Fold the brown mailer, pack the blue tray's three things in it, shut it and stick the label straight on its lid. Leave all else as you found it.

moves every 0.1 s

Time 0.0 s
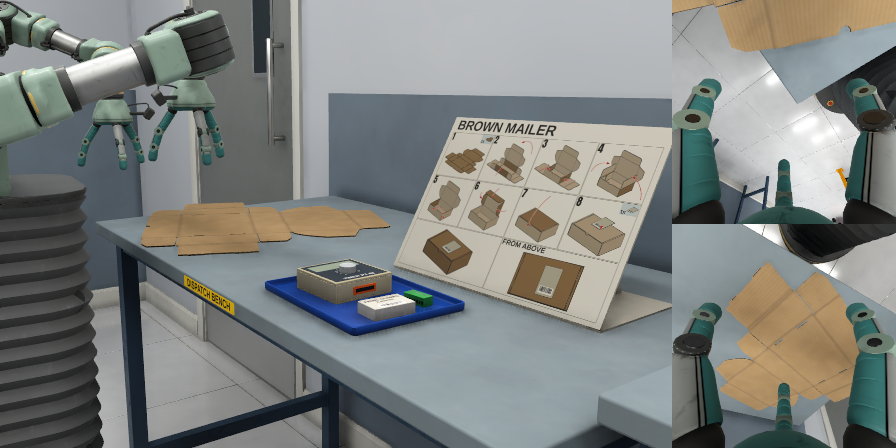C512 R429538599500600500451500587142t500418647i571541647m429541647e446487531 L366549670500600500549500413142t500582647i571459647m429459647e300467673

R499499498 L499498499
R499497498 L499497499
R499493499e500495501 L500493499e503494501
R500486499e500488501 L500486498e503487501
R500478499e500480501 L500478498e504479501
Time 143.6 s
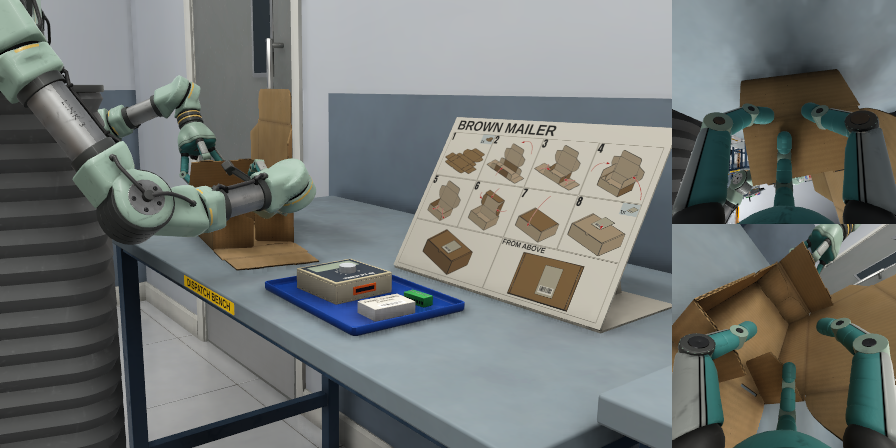C512 R458560598462524590580460544070t500457646i543525647m472524645e427548499 L426560654533585459567510574033t500531644i519489642m482490641e340531678

L505508487m476485506
L504508488m479487504
L504509488m482489503
L503509490m488492501
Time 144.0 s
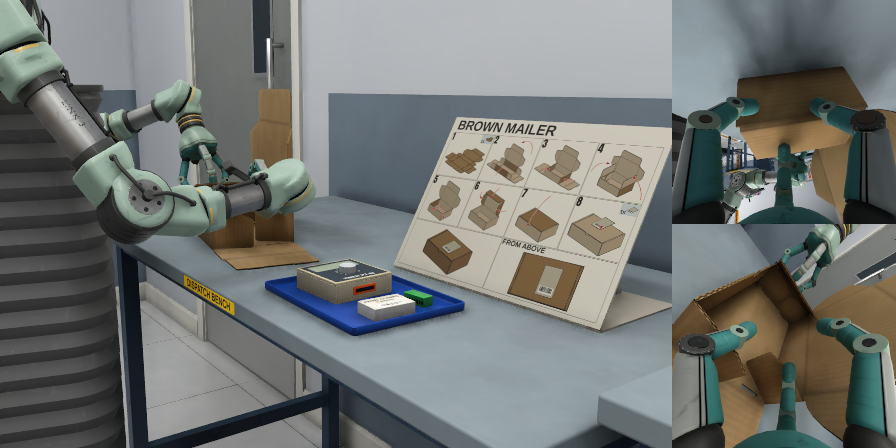C512 R458560598462524590580460544070t500457646i543525647m472524645e427548499 L428563651533585459567510574071t500541647i535480646m457475647e342534676

L502508492
L501507493m499498500
L500505494m503500500
L499504494m505502500
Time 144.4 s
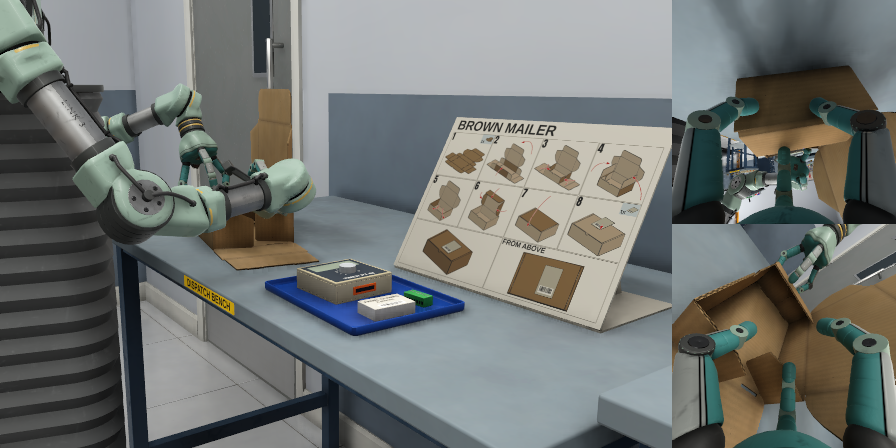C512 R458560598462524590580460544070t500457646i543525647m472524645e427548499 L428565649533585459567510574074t500541647i535480646m454474647e342535674

L498503495m508503500
L498503496m509503500
L498503496m510503500
L498504497502500500500m511503500
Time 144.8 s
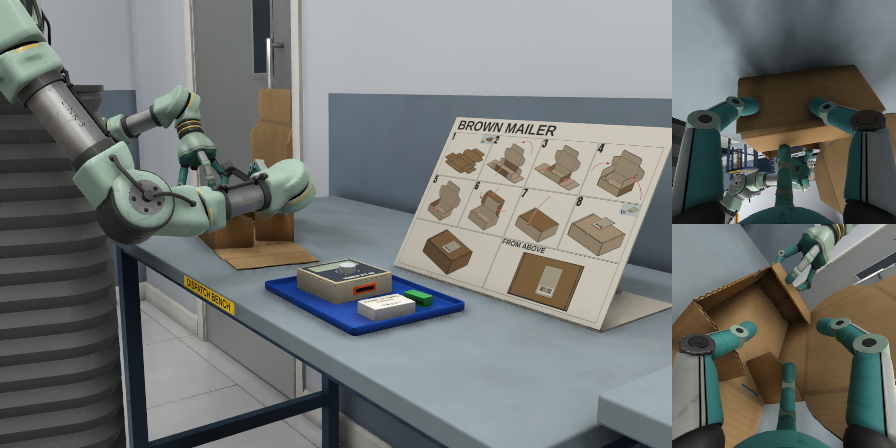C512 R458560598462524590580460544070t500457646i543525647m472524645e427548499 L427566648533585459567510574071t500541647i536480646m458477647e341536673

L498505497503500500500m511504499
L498507497503500500500t500499500i499500500m504501499
L498509497503500499500t500495499i494503499m505502498e497509491
L498511497503500499500t500494499i492504499m506503499
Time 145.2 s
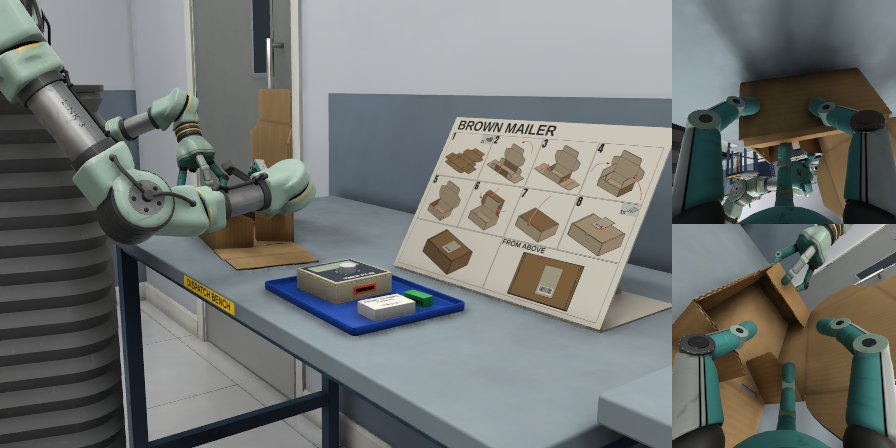C512 R458560598462524590580460544070t500457646i543525647m472524645e427548499 L427568647534586461566507574066t500539646i535482646m461479646e340537672

L498513497503500499500m506502499
L498515497503500500500i495501500m505501500
L499516497503500500500t500500501i498499500m503499500
L500512497t500502500i501497500m502498500
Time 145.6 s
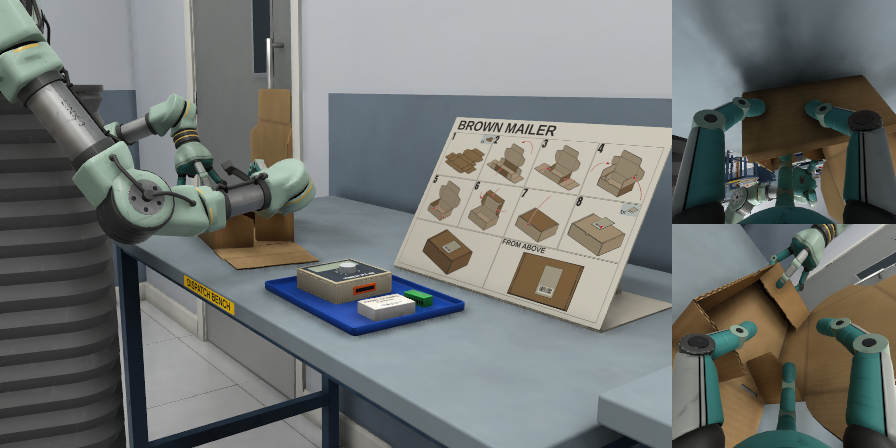C512 R458560598462524590580460544070t500457646i543525647m472524645e427548499 L426572647534587464566505575060t500537646i531485645m461480646e339540669

L500508497i502496501m501497501
Lt500502500i502496501m500498501
hold
Lt500502500i501497500m501499500
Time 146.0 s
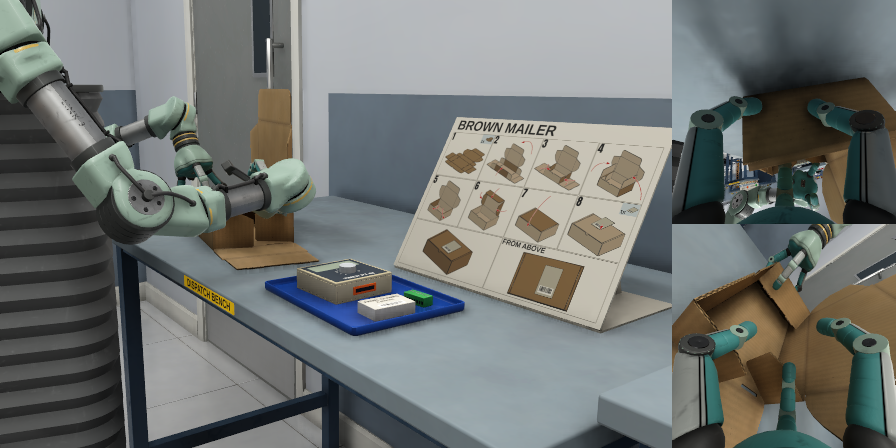C512 R458560598462524590580460544070t500457646i543525647m472524645e427548499 L426573647534587464566504575066t500539646i534483646m459478647e338541668

hold
L500500499501500500500t500500501i499499500m503500500
L500500499502499500500t500495500i493502499m509503499
L500501499504499499500
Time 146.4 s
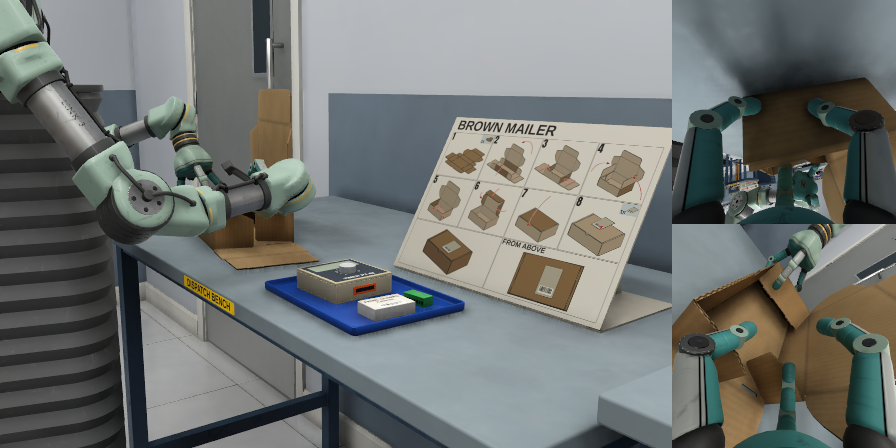C512 R458560598462524590580460544070t500457646i543525647m472524645e427548499 L426573647535587466566503575066t500538646i534482646m459478646e338541668

L500501499505499499500t500494499i492503499m510504499
L500501498505499499500t500495499m509504499
L500501499505499499500t500495499i493502499m509503499
L500501499505499499500t500495499i493502499m509503499
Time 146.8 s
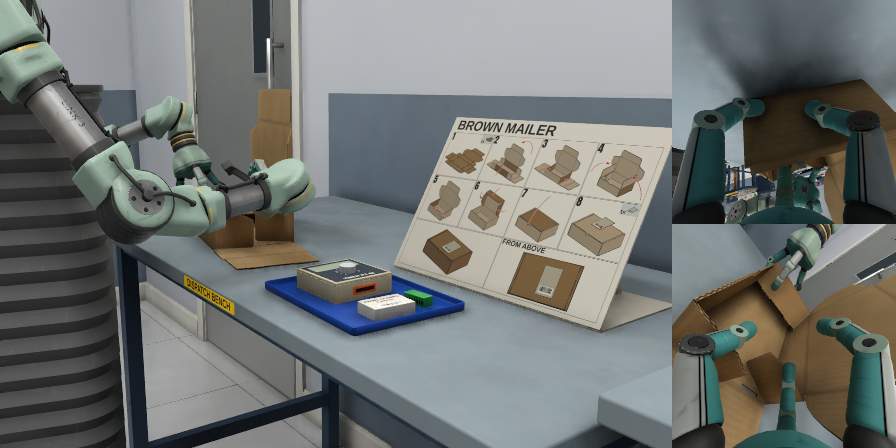C512 R458560598462524590580460544070t500457646i543525647m472524645e427548499 L426574647536589471565499576058t500535646i530484646m463480646e338542668

L499501499505499499500
L499501499505498499500t500495499i493502498m509504498
L499501499505498499500t500494499i492503498m510504498
L499500499506499499500t500494499i491503498m511505498
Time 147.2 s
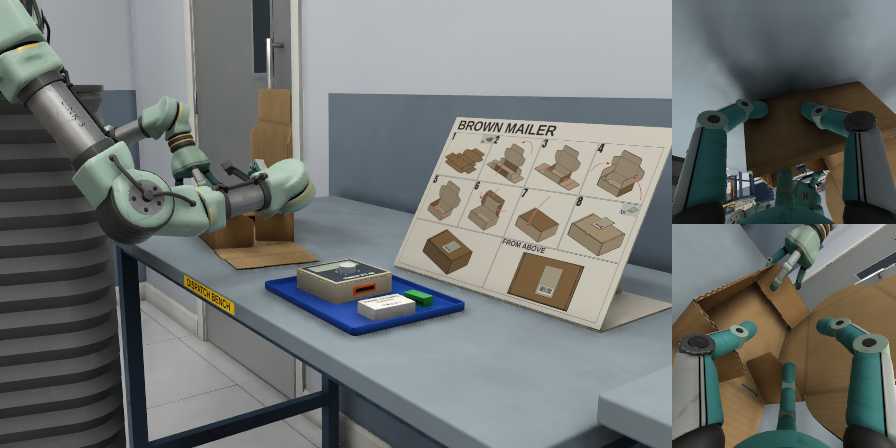C512 R458560598462524590580460544070t500457646i543525647m472524645e427548499 L425574647537590476564494577049t500530645i527487645m466482646e337542667

L499500500506499499500t500493499i490504498m512505498e500504495
L499499500506499499500t500493498i489504497m513506497
L499499500505499499500t500492498i489504497m513506497
L499499501505498499500t500491498i488504496m514506496
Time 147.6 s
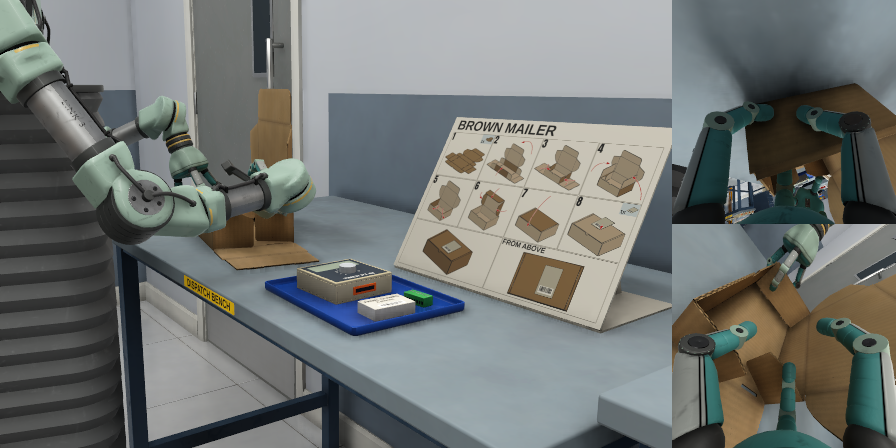C512 R458560598462524590580460544070t500457646i543525647m472524645e427548499 L425575648538591483563488577035t500524644i520491644m473486645e337543665

L499499501505498498500t500492498i488504496m514507496
L499499501506498498500t500492498i488505496m514507495
L499498501506499498500t500492498i488505496m514507495
L500498500506499498500t500496499i493502498m508504497
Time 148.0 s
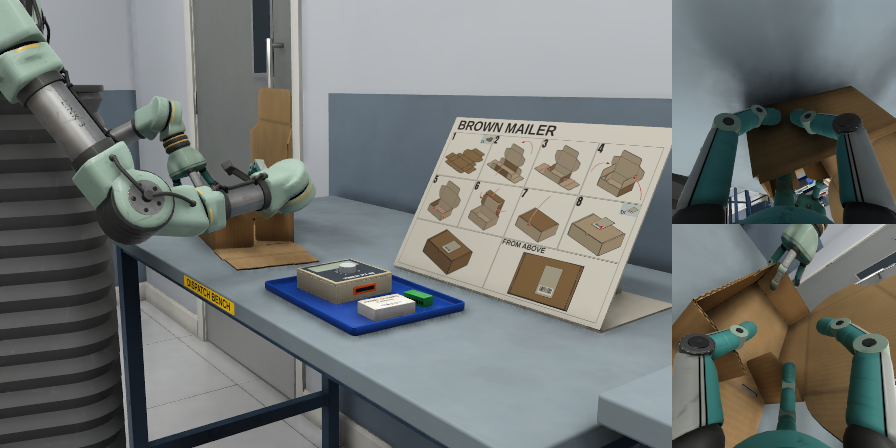C512 R458560598462524590580460544070t500457646i543525647m472524645e427548499 L425575648541591489561482577019t500516643i513496642m479488644e336544664

L500499500506499499500t500497500m509504497
L499499500505498499500t500497500i494500499m509505497
hold
L499499500502499499500t500496499m510506496
